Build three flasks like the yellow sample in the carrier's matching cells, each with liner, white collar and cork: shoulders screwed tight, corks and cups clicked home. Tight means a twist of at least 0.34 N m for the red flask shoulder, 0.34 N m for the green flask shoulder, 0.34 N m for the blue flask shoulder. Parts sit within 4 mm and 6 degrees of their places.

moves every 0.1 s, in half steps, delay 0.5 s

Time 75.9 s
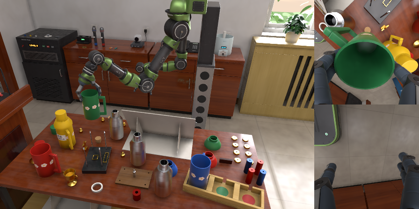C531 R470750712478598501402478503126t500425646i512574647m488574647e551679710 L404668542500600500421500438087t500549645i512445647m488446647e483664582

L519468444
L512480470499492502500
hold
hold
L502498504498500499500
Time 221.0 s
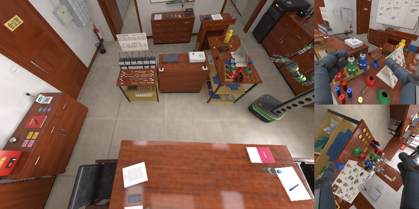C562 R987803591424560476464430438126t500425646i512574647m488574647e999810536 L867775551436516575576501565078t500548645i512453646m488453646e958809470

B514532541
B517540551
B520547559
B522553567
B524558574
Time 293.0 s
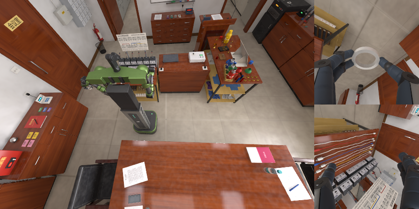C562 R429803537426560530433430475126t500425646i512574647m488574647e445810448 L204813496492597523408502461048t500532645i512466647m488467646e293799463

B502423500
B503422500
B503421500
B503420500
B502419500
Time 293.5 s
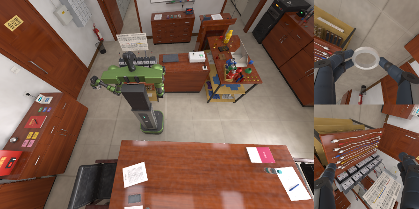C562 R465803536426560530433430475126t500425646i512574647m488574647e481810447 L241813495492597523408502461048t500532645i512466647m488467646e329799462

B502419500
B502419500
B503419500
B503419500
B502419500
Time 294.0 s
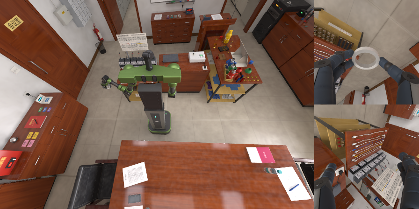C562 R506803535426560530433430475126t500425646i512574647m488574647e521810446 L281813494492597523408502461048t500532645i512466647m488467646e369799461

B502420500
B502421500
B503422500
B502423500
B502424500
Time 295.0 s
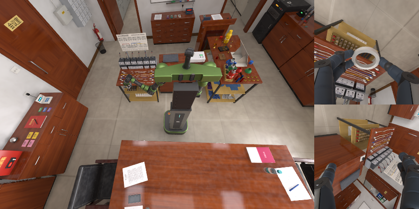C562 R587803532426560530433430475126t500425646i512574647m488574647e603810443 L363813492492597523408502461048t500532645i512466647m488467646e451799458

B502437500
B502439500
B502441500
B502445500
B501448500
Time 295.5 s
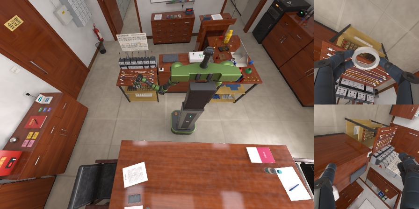C562 R624803531426560530433430475126t500425646i512574647m488574647e640810442 L400813491492597523408502461048t500532645i512466647m488467646e488799457

B501451500
B501454500
B502458500
B501461500
B501465500
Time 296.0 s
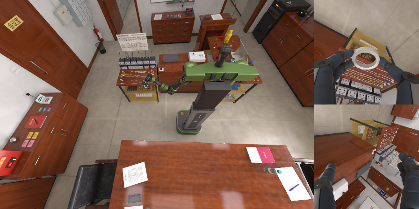C562 R654803530426560530433430475126t500425646i512574647m488574647e671810441 L430813490492597523408502461048t500532645i512466647m488467646e518799456

B501469500
B501472500
B501476500
B501480500
B501484500
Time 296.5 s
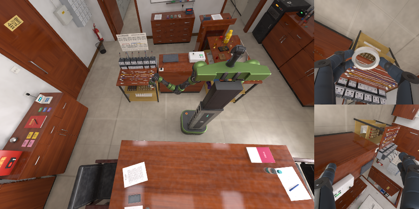C562 R676803529426560530433430475126t500425646i512574647m488574647e694810440 L452813489492597523408502461048t500532645i512466647m488467646e541799456

B500488500
B500492500
hold
B500497500
B500495500
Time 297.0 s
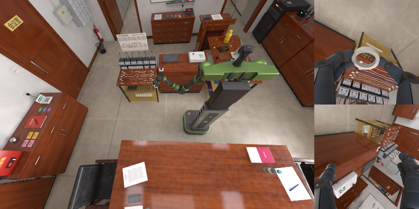C562 R689803529426560530433430475126t500425646i512574647m488574647e707810440 L465813489492597523408502461048t500532645i512466647m488467646e555799455

B500490500
B500486500
B501481500
B501476500
B501471500
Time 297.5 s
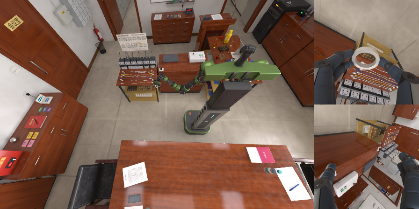C562 R692803529426560530433430475126t500425646i512574647m488574647e711810440 L467813488492597523408502461048t500532645i512466647m488467646e559799455

B501466500
B502462500
B502458500
B501455500
B501450500
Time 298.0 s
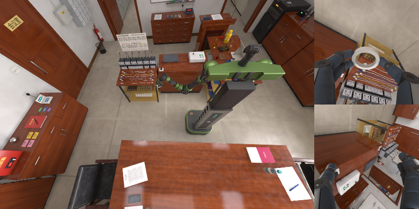C562 R701803528426560530433430475126t500425646i512574647m488574647e719810440 L477813488492597523408502461048t500532645i512466647m488467646e567799455

B502447500
B503443500
B502440500
B502436500
B502434500
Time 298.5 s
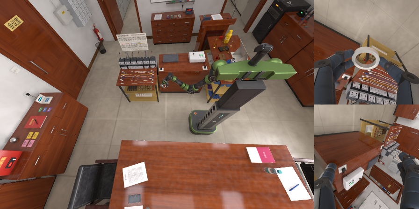C562 R722803528426560530433430475126t500425646i512574647m488574647e739810439 L498813488492597523408502461048t500532645i512466647m488467646e587799454

B503431500
B503429501
B503426501
B503425500
B503423500
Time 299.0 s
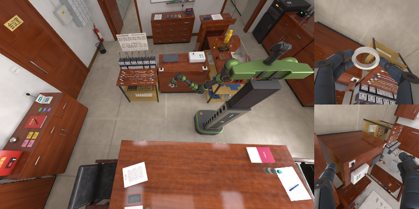C562 R752803527426560530433430475126t500425646i512574647m488574647e769810438 L528813487492597523408502461048t500532645i512466647m488467646e616799454

B503422500
B502421500
B502420500
B503420500
B503419500
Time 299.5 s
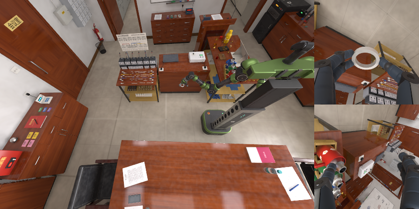C562 R789803526426560530433430475126t500425646i512574647m488574647e805810438 L565813486492597523408502461048t500532645i512466647m488467646e653799453

B503420500
B503420500
B503421500
B503422500
B503424500
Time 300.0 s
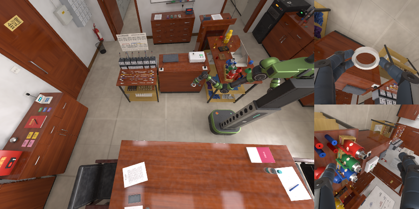C562 R830803525426560530433430475126t500425646i512574647m488574647e846810437 L606813485492597523408502461048t500532645i512466647m488467646e693799452

B503425500
B502427500
B502429500
B502431500
B503434500
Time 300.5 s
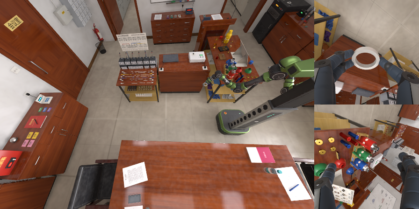C562 R871803524426560530433430475126t500425646i512574647m488574647e886810436 L647813484492597523408502461048t500532645i512466647m488467646e734799451

B502437500
B502440500
B502443501
B502447500
B502451500
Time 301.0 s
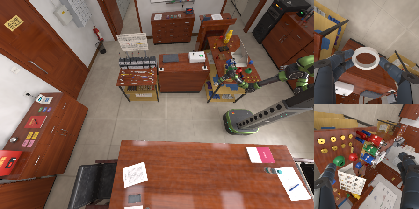C562 R907803523426560530433430475126t500425646i512574647m488574647e924810435 L683813483492597523408502461048t500532645i512466647m488467646e771799450

B502455500
B502459500
B501463500
B501468500
B501472500
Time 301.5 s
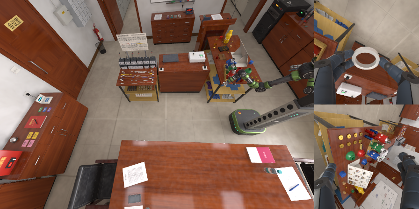C562 R937803523426560530433430475126t500425646i512574647m488574647e954810434 L713813482492597523408502461048t500532645i512466647m488467646e801799449

B501477500
B501481500
B500486500
B500491500
B500496500
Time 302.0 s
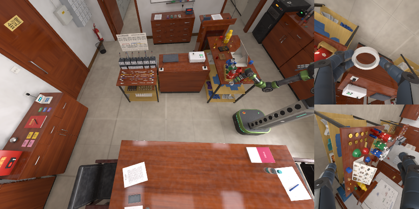C562 R956803523426560530433430475126t500425646i512574647m488574647e974810434 L732813482492597523408502461048t500532645i512466647m488467646e822799449

B502495501
B506489504
B512479507
B517470510
L513492503 B522460512
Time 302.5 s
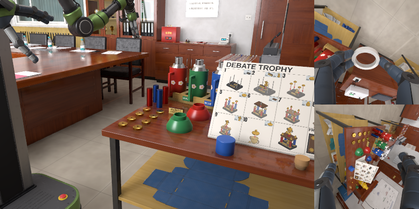C519 R417512438557560556504430571126t500425646i512574647m488574647e328518456 L469521659524597498501502600048t500532645i512466647m488467646e402508589

B527453515
B530447517
B533443519
B534439520
B536438520
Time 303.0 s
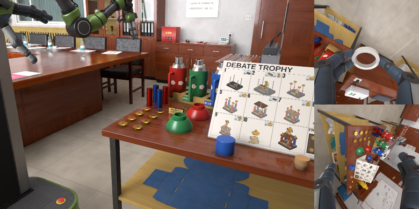C519 R419511430556560557502430571126t500425646i512574647m488574647e329518447 L466522653524597498498502600048t500532645i512466647m488467646e401508582

B535438520
B534440519
B532443519
B530448517
B526454515
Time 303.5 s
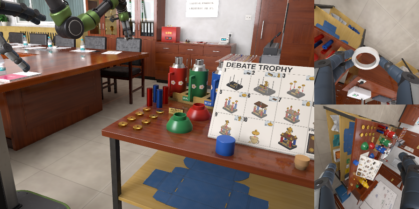C519 R426512403552560561498430571126t500425646i512574647m488574647e335518416 L459522628524597500492502600048t500532645i512466647m488467646e399508555

B522461512
B517470510
B512479507
B506489504
hold
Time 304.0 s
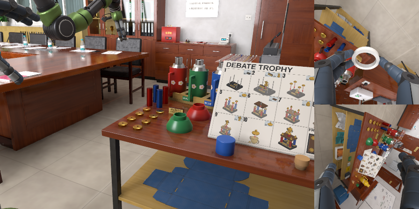C519 R436512375548560564493430571126t500425646i512574647m488574647e344518382 L454521602524597502486502599048t500532645i512466647m488467646e398508525

hold
hold
hold
hold
hold
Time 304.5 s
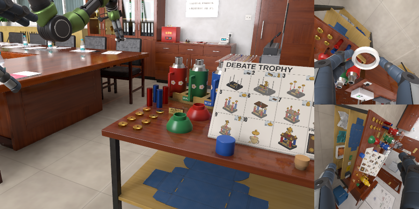C519 R440512364546560566491430570126t500425646i512574647m488574647e349518366 L452521592524597503483502599048t500532645i512466647m488467646e399508511

hold
hold
hold
hold
hold
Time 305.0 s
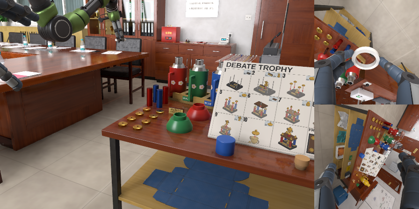C519 R440512365546560565491430571126t500425646i512574647m488574647e349518367 L452522593524597502483502599048t500532645i512466647m488467646e399508511

hold
hold
B505499501
B513498502
B523497503
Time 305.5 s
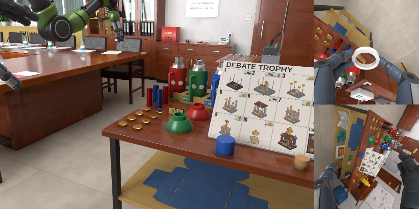C519 R440511366546560565491430571126t500425646i512574647m488574647e349518367 L452522593524597502483502599048t500532645i512466647m488467646e399508511

B531496504
B540494505
B547493506
B553493507
B558492508
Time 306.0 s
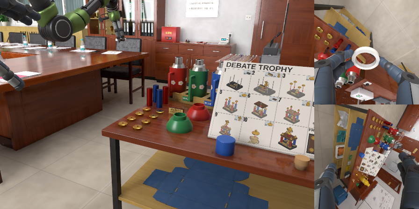C519 R442511365546560565491430571126t500425646i512574647m488574647e351518366 L453521592525597502483502598048t500532645i512466647m488467646e401508511

B561492508
B563491508
B564491509
B565491509
B563492509
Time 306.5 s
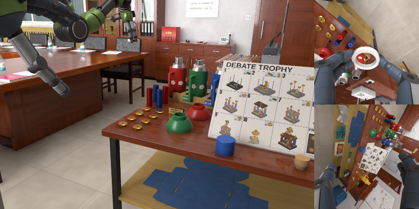C519 R465512357545560566490430570126t500425646i512574647m488574647e372518357 L472521585524597503481502598048t500532645i512466647m488467646e418508503

B560492508
B555492507
B549493506
B542494506
B535495505
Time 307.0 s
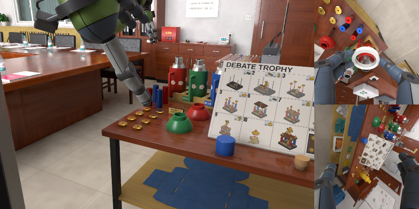C519 R498512347542560568487430570126t500425646i512574647m488574647e404518345 L497522575524597504478502597048t500532645i512466647m488467646e445508492

B527496504
B518498502
B509499501
hold
hold
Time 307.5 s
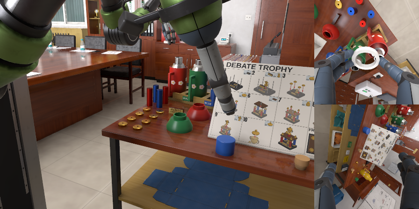C519 R523512341541560569486430570126t500425646i512574647m488574647e430518335 L517522568524597504475502597048t500532645i512466647m488467646e469508484

hold
hold
hold
hold
hold
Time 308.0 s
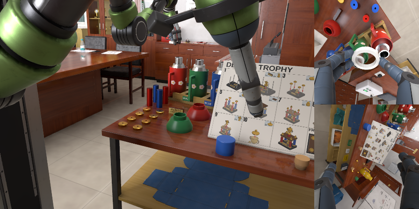C519 R530511339540560569485430570126t500425646i512574647m488574647e439518333 L522522567524597504475502597048t500532645i512466647m488467646e476508481

hold
hold
hold
hold
hold
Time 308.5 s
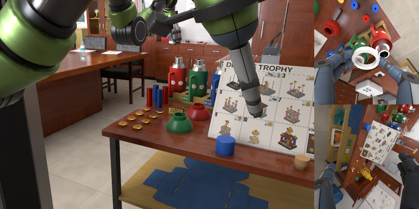C519 R530512339540560569485430570126t500425646i512574647m488574647e439518333 L523522567524597504475502597048t500532645i512466647m488467646e476508481

L506510518
L513524538
L523540566
L529550582
L530558584
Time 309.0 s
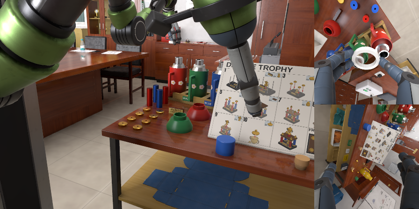C519 R529512339540560569485430570126t500425646i512574647m488574647e439518333 L522522567524597504475502597048t500532645i512466647m488467646e476508481

L528562577502498499500
L519558554502498499500
L510548534
L503530513
hold
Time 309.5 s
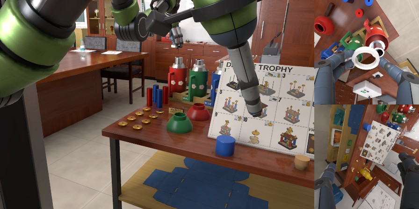C519 R529511339540560569485430570126t500425646i512574647m488574647e439518333 L526528577524597504475503597048t500532645i512466647m488467646e478505486

hold
hold
hold
L496502499
L495506497
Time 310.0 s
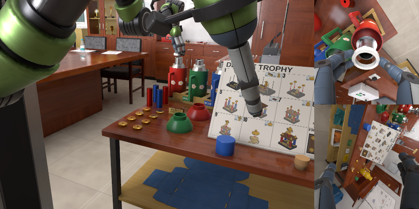C519 R530512339540560569485430570126t500425646i512574647m488574647e439518333 L530539587524597504474502597048t500532645i512466647m488467646e481500492

L495510497
L497512497
L497512497
L499510498
L499506498
L498502500
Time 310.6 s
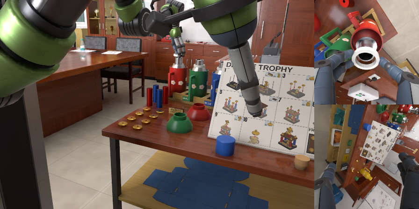C519 R530512339540560569485430570126t500425646i512574647m488574647e439518333 L530540587524597505474502597048t500532645i512466647m488467646e481500492

hold
hold
hold
L499518498
L499538498
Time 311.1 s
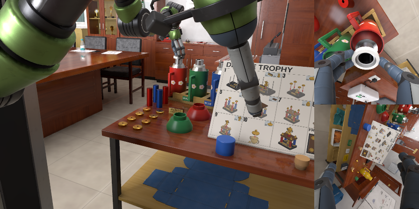C519 R530512339540560569485430570126t500425646i512574647m488574647e439518333 L530542586524597505474502597048t500532645i512466647m488467646e480501491

L497546497
L496536499
hold
hold
L499500498
hold
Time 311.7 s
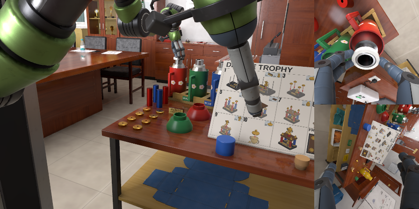C519 R529512339540560569485430570126t500425646i512574647m488574647e439518333 L530545586524597504474502597048t500532645i512466647m488467646e480501491

hold
Lt500492499i500506500m500507499
Lt500501500i500501500m500501500
L496500499t500502500i500499500m500499500
Lt500503500i500497500m500497500
Lt500503500i500496500m500496500
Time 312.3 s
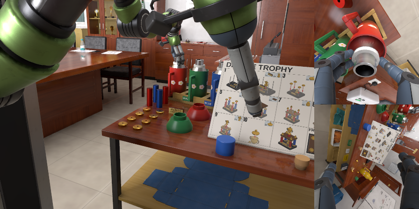C519 R529512339540560569485430570126t500425646i512574647m488574647e439518333 L530550586524597505474502597048t500532645i512466647m488467646e480501491

Lt500508500i500492500m500492500
Lt500512500i500489499m500489500
hold
L499496498i500495500
Lt500503500
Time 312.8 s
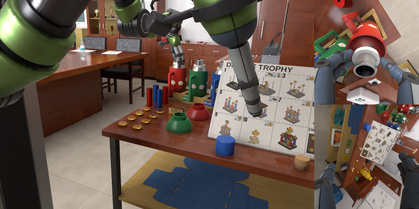C519 R530512339540560569485430570126t500425646i512574647m488574647e439518333 L530550586524597505474502597053t500535645i512464647m488465647e480501491

hold
hold
hold
hold
L498496500
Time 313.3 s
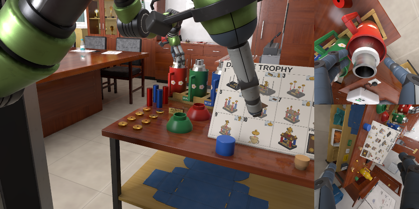C519 R530512339540560569485430570126t500425646i512574647m488574647e439518333 L530550586524597505474502597076t500547645i512453647m488454647e480501491

L498494500
L499474498499500504500
L499444496498500510500
L504412484496504516500
L509392465495510519500
L517406432495518521500
L526442399495528521500
L531490378495534521500
L534528368497538522500
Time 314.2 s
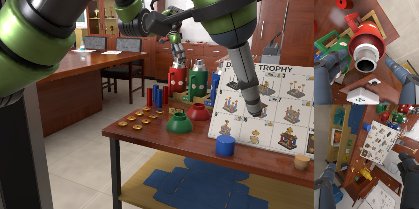C519 R529512339540560569485430570126t500425646i512574647m488574647e439518333 L530546586521598504474502597078t500548645i512453647m488454647e481501491

L532548368497536518500
L532558368499536510500
L529562369501536504500
L529564369502536500500
L529564369500536500500
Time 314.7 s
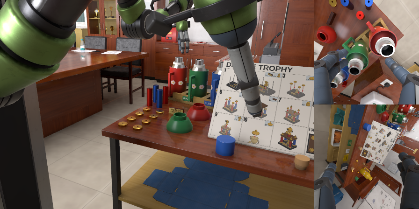C519 R530512339540560569485430570126t500425646i512574647m488574647e439518333 L534533570507600499489502599078t500548645i512453647m488453647e484502487

L531564370500536500500
L530568374500534500500
L529576377500534500500
L523590392500530500500
L518606412500524498500
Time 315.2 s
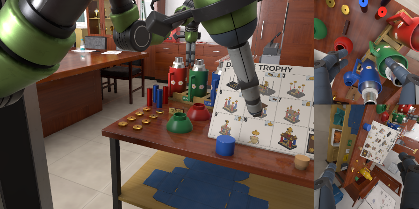C519 R530512339540560569485430570126t500425646i512574647m488574647e439518333 L541545543500600499515501599078t500548645i512453647m488454647e480511469

L511608439500516498500
L507596463
L503568482
L500538492
L499514498500502500500
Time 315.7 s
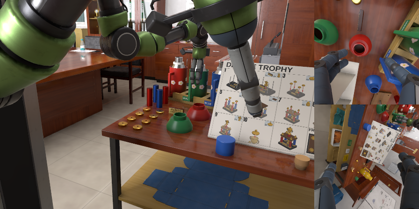C519 R530512339540560569485430570126t500425646i512574647m488574647e439518333 L547561519499600500538500593078t500548645i512453647m488453647e471516455

L498502500
hold
hold
hold
hold
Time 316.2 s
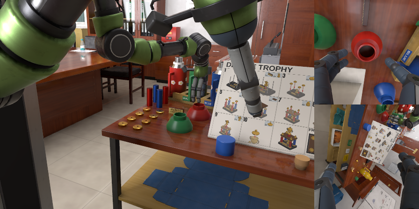C519 R530512339540560569485430570126t500425646i512574647m488574647e439518333 L548577513500600500542500591078t500548645i512453647m488453647e468517451

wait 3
L498512500499500498500t500494500i500504500m500505500
L500528500
L498544500i500504500m500505500
L498548501t500495500i500505500m500505500
L498536501t500495500m500505500
Lt500495500i500505500m500505500
Lt500495500i500505500m500505500
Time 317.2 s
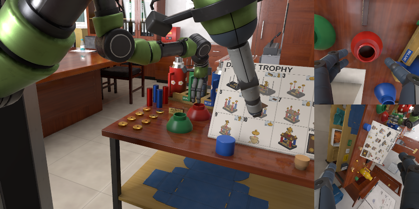C519 R529512339540560569485430570126t500425646i512574647m488574647e439518333 L548578513500600500543500590074t500545645i512454647m488455647e468517451

Lt500495500i500505500m500505500
Lt500495500i500505500m500505500
Lt500495500i500505500m500505500
Lt500495500i500505500m500505500
Lt500495500i500506500m500505500
